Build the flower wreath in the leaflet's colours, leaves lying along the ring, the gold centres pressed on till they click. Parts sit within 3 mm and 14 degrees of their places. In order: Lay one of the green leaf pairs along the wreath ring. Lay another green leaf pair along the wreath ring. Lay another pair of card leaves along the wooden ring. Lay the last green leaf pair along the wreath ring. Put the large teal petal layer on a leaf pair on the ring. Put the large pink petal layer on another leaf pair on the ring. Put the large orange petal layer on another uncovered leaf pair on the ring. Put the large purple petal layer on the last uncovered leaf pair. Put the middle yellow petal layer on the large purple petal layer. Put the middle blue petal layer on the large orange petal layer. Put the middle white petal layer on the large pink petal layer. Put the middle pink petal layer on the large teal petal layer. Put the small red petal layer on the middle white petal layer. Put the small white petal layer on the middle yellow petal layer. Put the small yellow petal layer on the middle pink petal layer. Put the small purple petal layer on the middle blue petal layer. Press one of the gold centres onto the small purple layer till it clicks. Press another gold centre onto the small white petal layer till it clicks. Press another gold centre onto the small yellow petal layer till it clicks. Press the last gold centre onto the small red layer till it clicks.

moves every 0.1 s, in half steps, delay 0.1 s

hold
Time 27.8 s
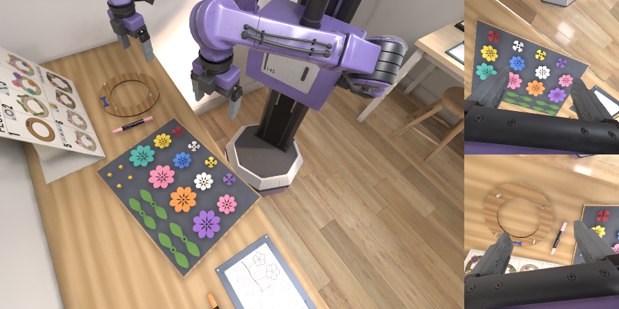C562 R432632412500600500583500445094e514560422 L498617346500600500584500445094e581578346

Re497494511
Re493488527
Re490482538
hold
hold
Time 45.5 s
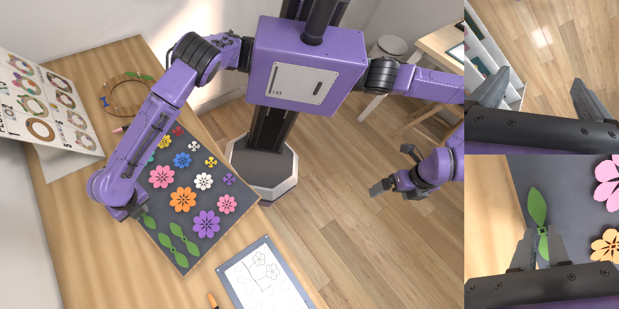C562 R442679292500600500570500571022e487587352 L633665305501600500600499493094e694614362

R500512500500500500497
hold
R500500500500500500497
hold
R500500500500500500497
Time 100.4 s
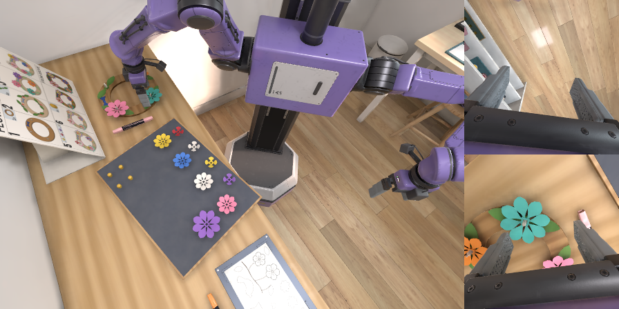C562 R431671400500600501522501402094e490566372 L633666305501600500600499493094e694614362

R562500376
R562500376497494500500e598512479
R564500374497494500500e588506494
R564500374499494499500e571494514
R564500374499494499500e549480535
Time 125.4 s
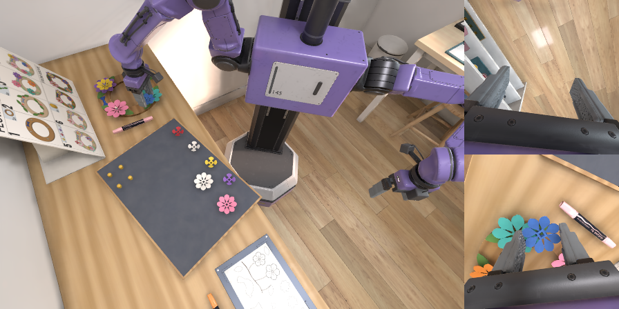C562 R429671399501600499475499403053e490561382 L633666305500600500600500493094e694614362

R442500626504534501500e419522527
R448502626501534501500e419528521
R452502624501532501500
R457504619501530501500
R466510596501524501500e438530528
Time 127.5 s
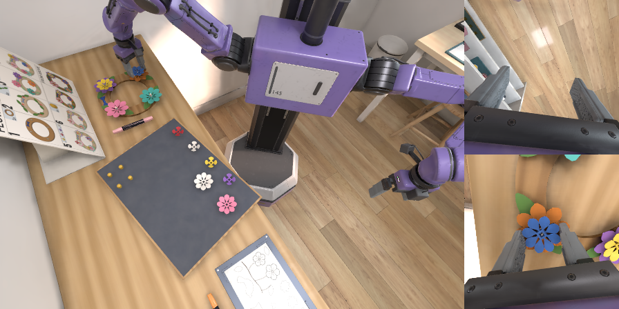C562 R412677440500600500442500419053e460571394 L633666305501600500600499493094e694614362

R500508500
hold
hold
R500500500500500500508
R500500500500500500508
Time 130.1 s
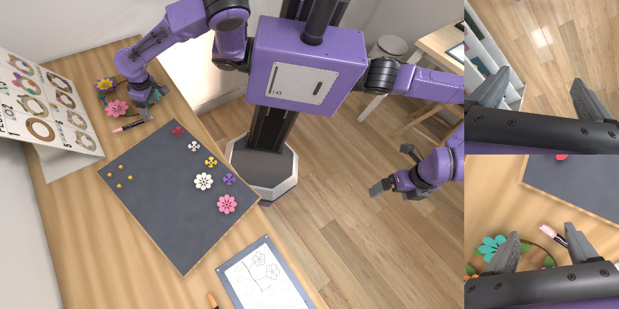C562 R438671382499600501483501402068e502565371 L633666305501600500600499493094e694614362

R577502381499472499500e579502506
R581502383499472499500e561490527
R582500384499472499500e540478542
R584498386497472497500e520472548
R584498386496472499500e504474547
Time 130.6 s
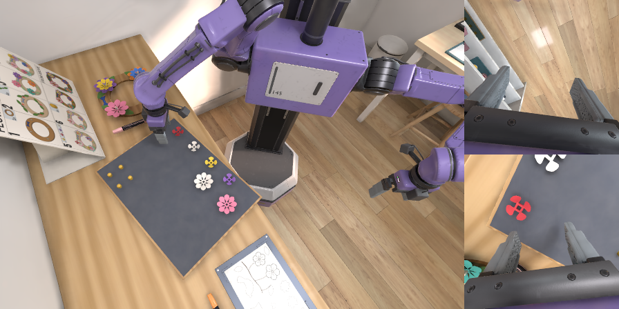C562 R454672358499600502503502400068e518565372 L633666305501600500600499493094e694614362

R586498386496470499500e493476538
R591498387497470500500e484482530
R593498390499472499500e477486520
R595500391499472499500e477494506
R593508395497472497500e475502491
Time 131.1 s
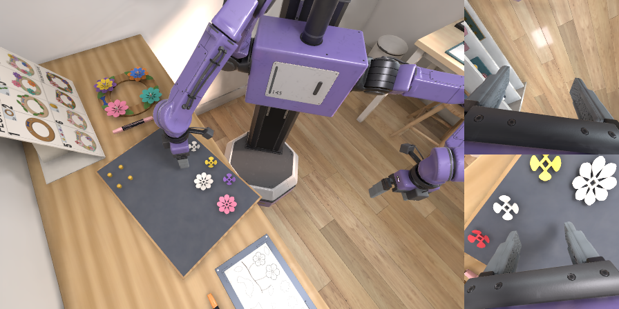C562 R473672336499600501523502403068e518561379 L633666305501600500600499493094e694614362

R588518404497474497500e484510476
R569530428497478497500e487516467
R545534452499484499500e486514469
R524528476e483510480
Re487504490
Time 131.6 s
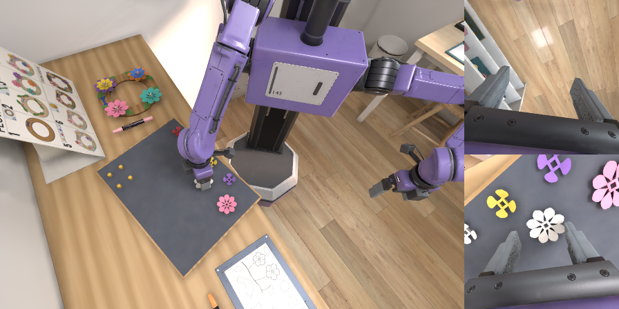C562 R488677320500600501539501408068e515563374 L633666305501600500600499493094e694614362

hold
R501500499
hold
hold
R501512499
R501522499499500499497
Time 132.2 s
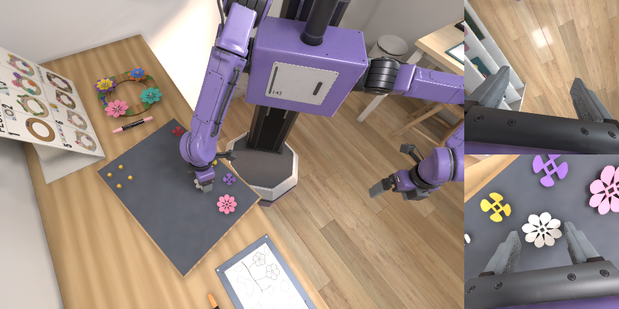C562 R488678319500600501539501408068e514564373 L633666305501600500600499493094e694614362

R501524499
R501516499499500501497
hold
R500502500500500500497
hold
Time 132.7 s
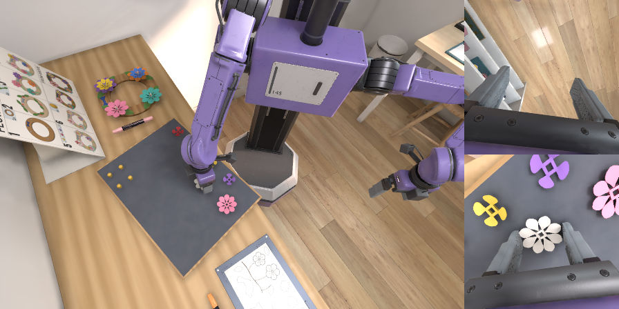C562 R489681319500600500539500408059e513565371 L633666305501600500600499493094e694614362

R499500501500500500497
hold
hold
R500500500
R500500500500500500497
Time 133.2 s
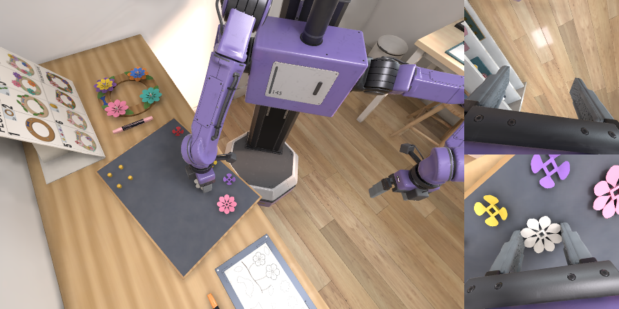C562 R489681319500600500539500408057e513565371 L633666305501600500600499493094e694614362

hold
hold
hold
R494472506500496500497
R484446513500494500500
R456436535500490500500
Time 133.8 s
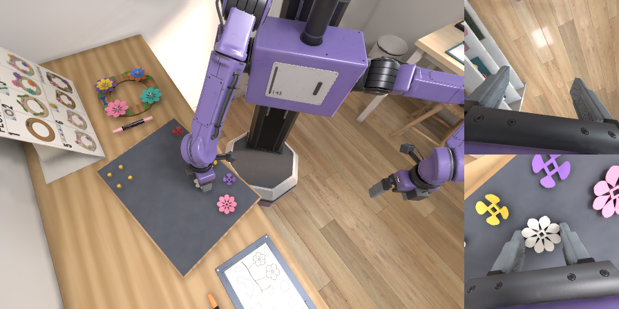C562 R488680320500600500540500408054e513565372 L633666305501600500600499493094e694614362

R428446564500486500500
R404468585501482499500
R394484592501482499500
R391496595500482500497
R390500596500480500496
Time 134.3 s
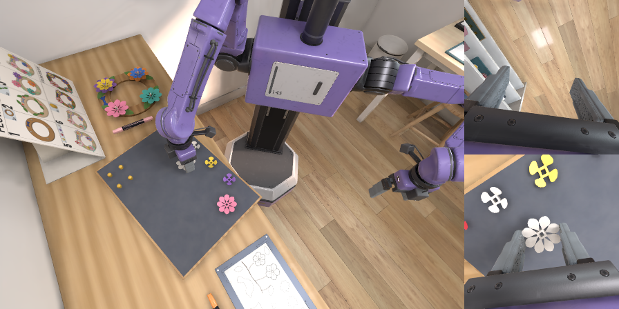C562 R472671333500600500550500413053e506558383 L633665305501600500600500493094e694614362

R391502597501480501508
R391502597501480501508e448496535
R390502596501482501500e465500518
R388502597501482501500e475504503
R388500597501482501500e475508491
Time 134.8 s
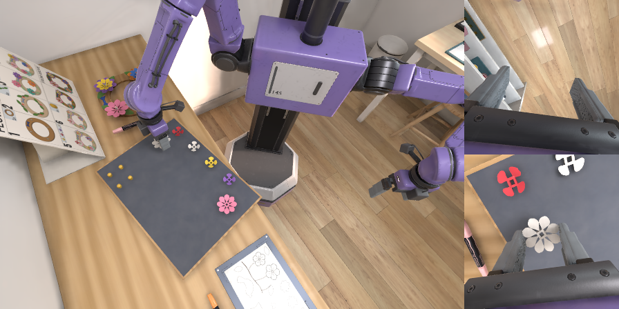C562 R449671353501600499561499421052e493556392 L633665305500600500600500493094e694614362

R388500597501480501500e470512484
R387498596501480501500e463514480
R387500596501480501500e456520479
R387500596500482503500e451524476
R388500597501482504500e443530474
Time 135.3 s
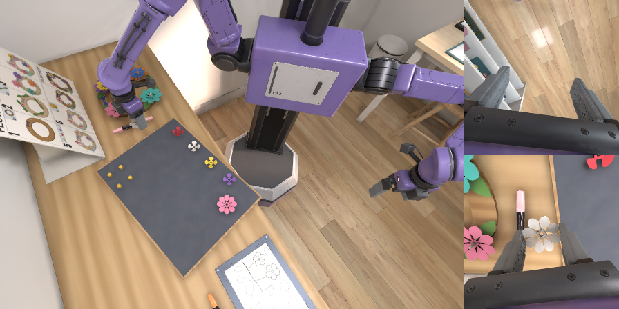C562 R426671372501600499572499431052e486559391 L633666305500600500600500493094e694614362

R390500596501482504500e438534474
R395504590503482503500e434538484
R412510576501484501500e436534499
R433514555501488501500
R460510534
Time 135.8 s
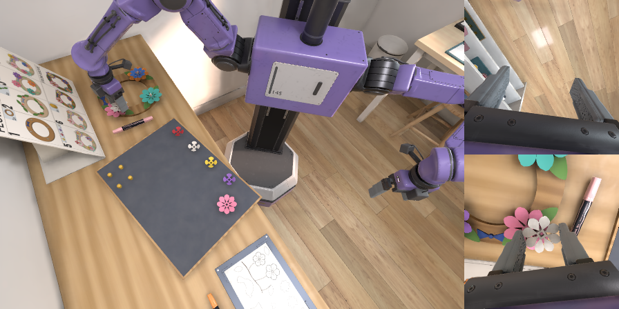C562 R405672390501600500580499440052e473565387 L633666305501600500600500493094e694614362

R482506516
hold
hold
hold
hold
R494504497
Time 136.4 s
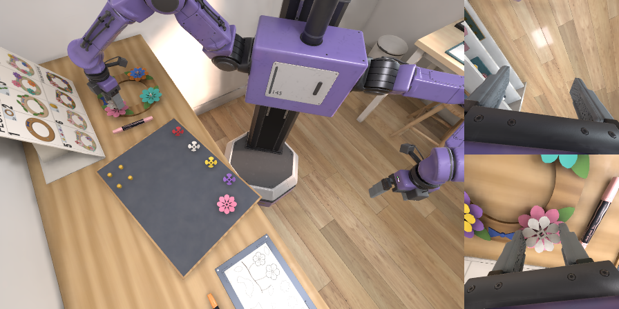C562 R402673393500600500581500441052e468567388 L633666305501600500600499493094e694614362

R492508494
R492512494
R496516496
R499518499
R500518500
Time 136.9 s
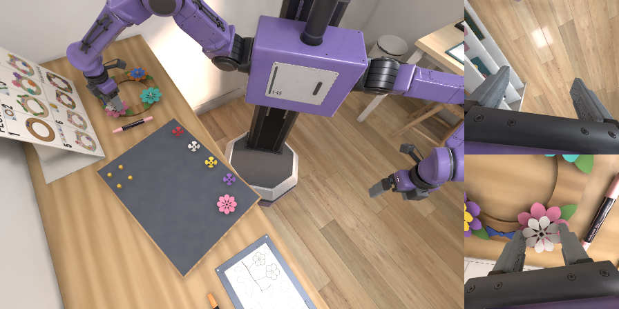C562 R401675392500600500581500441052e467569388 L633665305501600500600499493094e694614362

R501518501
R500516500
R500514500
hold
R500504500
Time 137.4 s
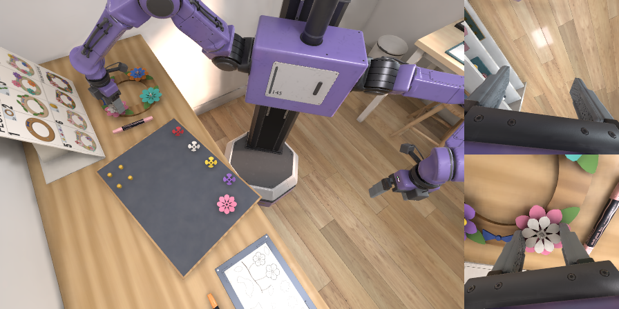C562 R401678392500600500581500441053e465570388 L633666305501600500600499493094e694614362

hold
R500500500500498500508
R500500500500498500508
R500500500500500500508
hold
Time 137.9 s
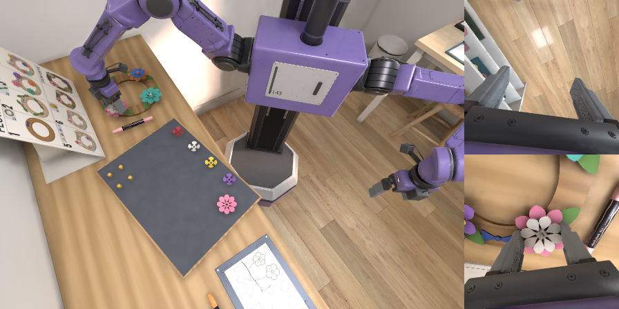C562 R401679392500600500581500442057e465570388 L633666305501600500600499493094e694614362

R500500500500500500508
hold
hold
R500498500500500500510
R501494499
R510474493
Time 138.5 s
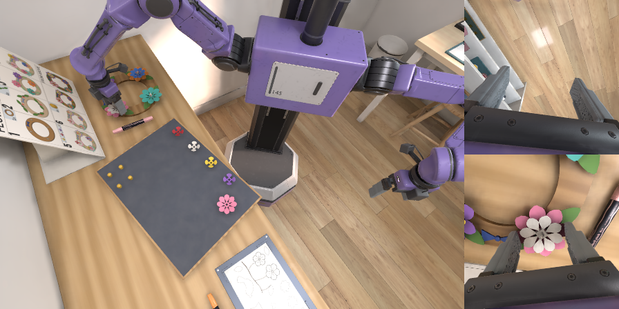C562 R401679392500600500581500442068e465570388 L633665305501600500600499493094e694614362

R521458482500498500500
R550456459499496501500
R574466435499494501500
R595482420500494500500
R601492411501494499500e586478462
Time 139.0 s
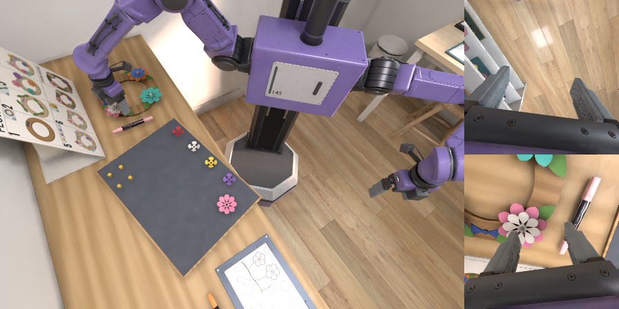C562 R409672385499600500583500444068e473565386 L633665305501600500600499493094e694614362

R605500410501492499500e586484462
R605502410499492499500e585488466
R608502410499492499500e583490473
R608500410499494499500
R606500408500494497500
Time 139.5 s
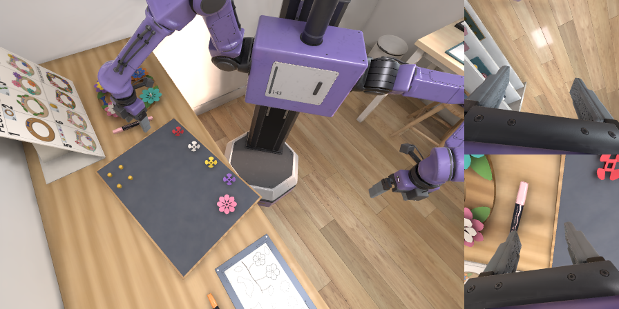C562 R431671366499600500585501448068e492562379 L633665305501600500600499493094e694614362

R605500410499494499500
R605502410499492499500
R605500410499492499500e578508487
R606500408499492499500
R606500408500492497500e561510496
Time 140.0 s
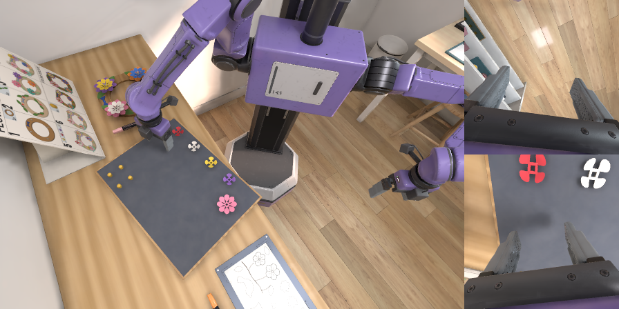C562 R453671348499600500588501452068e509561376 L633665305501600500600499493094e694614362

R606502408500492497500e534500509
R605500407499492499500e511494514
R605500407499494499500e494490514
R606498405499494499500e484494507
R606500405499494499500e477498497
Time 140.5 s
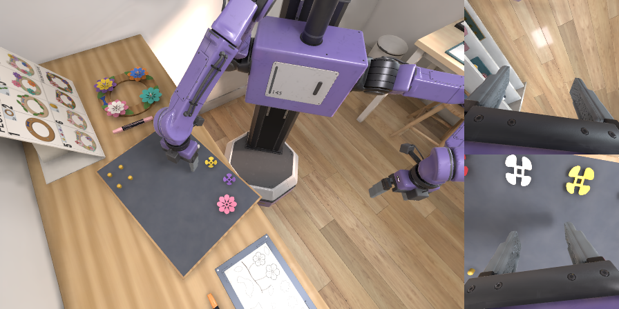C562 R474672329499600501590501457068e517562377 L633665305501600500600499493094e694614362

R608498404499492499500e483506486
R606500405499492499500e484512476
R605502407499492499500e486518469
R602508412499492499500e484524459
R593518418e490530453
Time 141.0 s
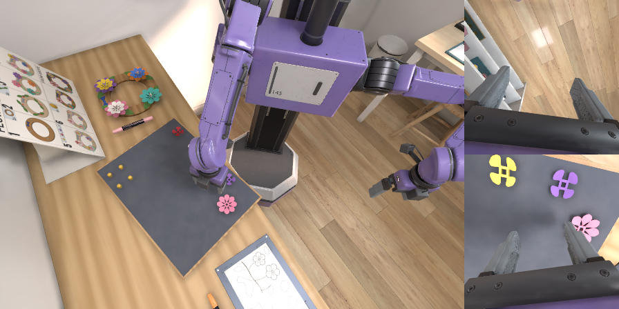C562 R496672310499600501592501462068e514564374 L633666305501600500600499493094e694614362

R572528436497496497500
R547536459497496497500
R524528479
hold
hold
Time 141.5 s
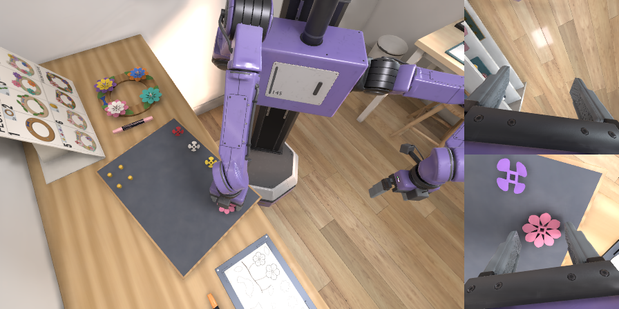C562 R508677300500600500594500465068e514569365 L633666305501600500600499493094e694614362

R500500500500500500500
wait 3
R497514500500502500500
R497524500500504500497
R497526500
R499516499500502500497
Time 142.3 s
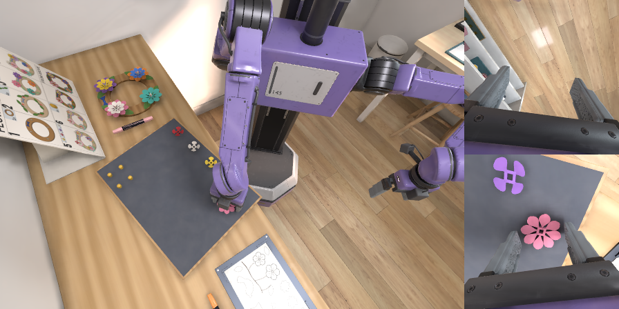C562 R508679300500600500593500464065e514570364 L633665305501600500600499493094e694614362

hold
R500500500500500500497
hold
R500500500500500500497
hold
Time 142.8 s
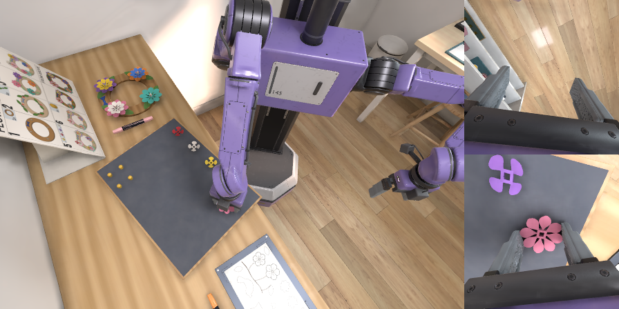C562 R508681300500600500593500463059e514571363 L633665305501600500600499493094e694614362

hold
R493474507500504500500
R482448518500510500497
R456438544500518500500
R429448571500524500500
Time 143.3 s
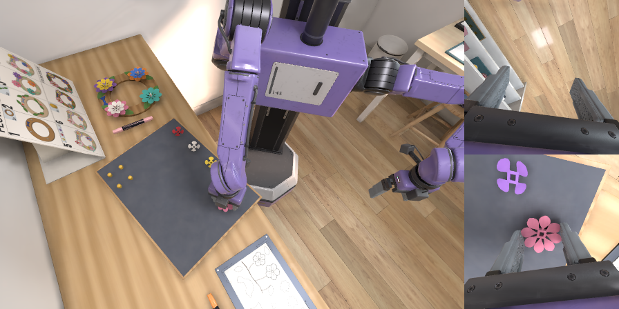C562 R506677301500600500592500460056e514570365 L633666305501600500600499493094e694614362

R411466592500528500500
R402482600500530500497
R401492605500530500500
R399498606501530501500
R401500607501530501500
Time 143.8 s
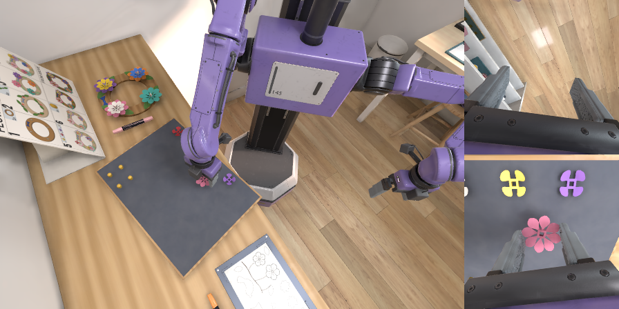C562 R488671320500600499582499443054e508560379 L633666305501600500600500493094e694614362

R402500609501530501500
R404500610500530500500
R405500612500530500497
R407502613503530500496e489490534
R407502613503530500508e501494518
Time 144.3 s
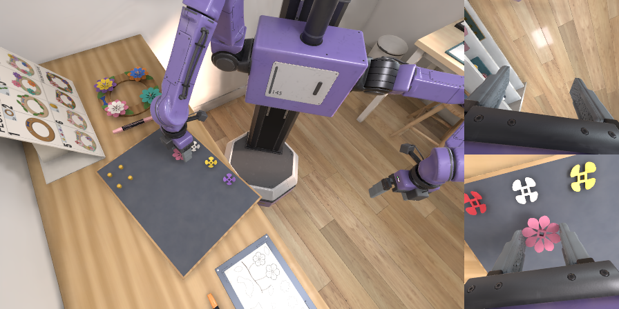C562 R468671342500600499568499426053e501556390 L633666305500600500600500493094e694614362

R409500613501530501500e507498507
R411500614501530501508e500498506
R415500619501530501500e494500500
R416500623501530501500e493504487
R421500624501530501500e490508473
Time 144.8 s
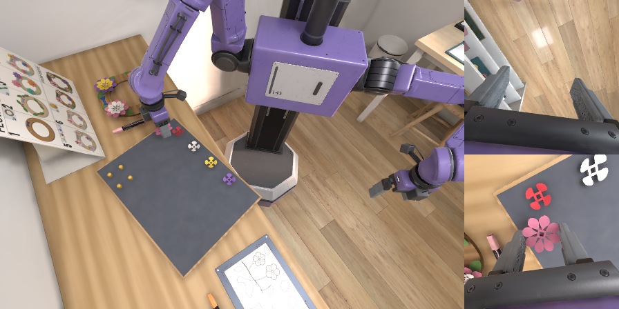C562 R449671366501600499550499414052e500555394 L633666305500600500600500493094e694614362

R425500626503530503500e483512463
R432498630503530503500e476516459
R439498634503530503500e466518458
R452500636501530501500e460522458
R463502630501528501500e456526459
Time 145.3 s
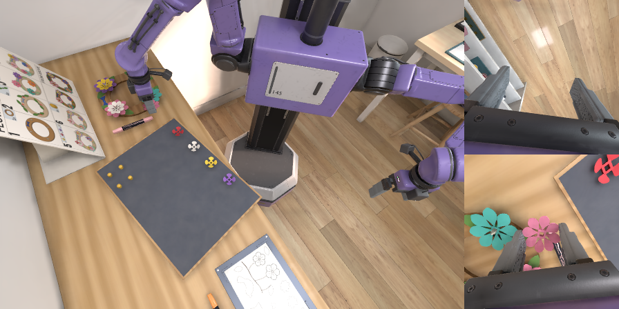C562 R435671392501600499531499405052e495557388 L633666305500600500600500493094e694614362

R477508607503524503500e458526466
R489512579503518503500e465518479
R496510547
hold
hold
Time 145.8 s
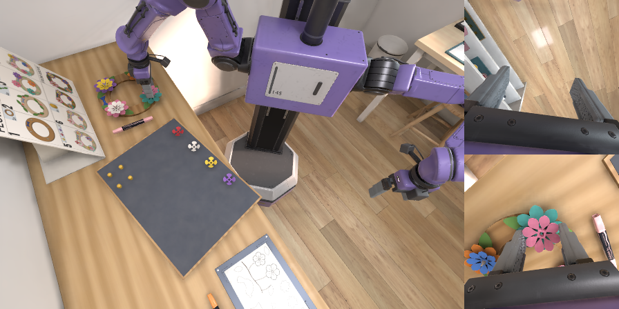C562 R432673410500600499517499401052e487561383 L633665305501600500600499493094e694614362

hold
R500500500
hold
R497504500
R492508500
R489512500
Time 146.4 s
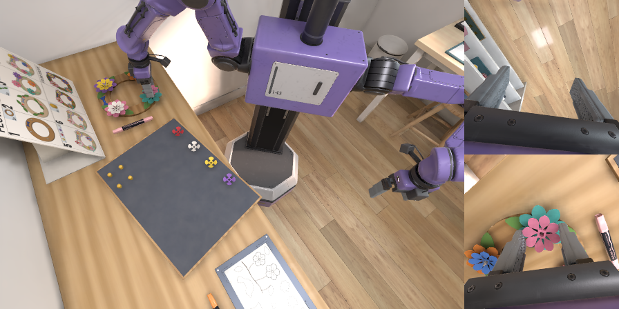C562 R431673411500600500517500401052e487561383 L633666305501600500600499493094e694614362

R492514500
R496516499
R499518499
R500518500
R500518500
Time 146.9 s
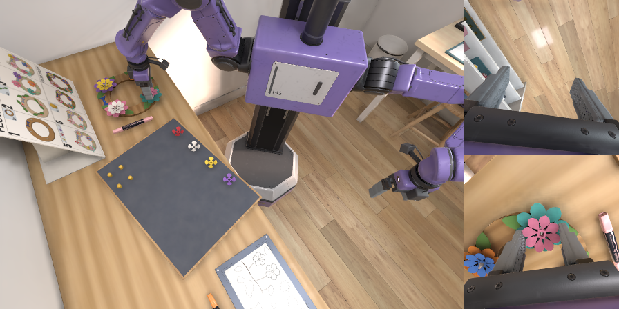C562 R430676411500600500517500401052e483562384 L633666305501600500600499493094e694614362

R500516500
R500512500500500500508
R500506500500500500508
R501500501500500500508
R501500501500500500508
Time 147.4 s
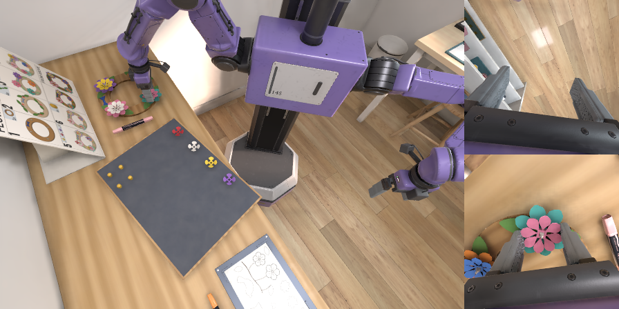C562 R430679411500600500517500401057e481562384 L633665305501600500600499493094e694614362

hold
R500500500500500500508
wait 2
R500498500500500500510
R500494500
R500474497500498500500
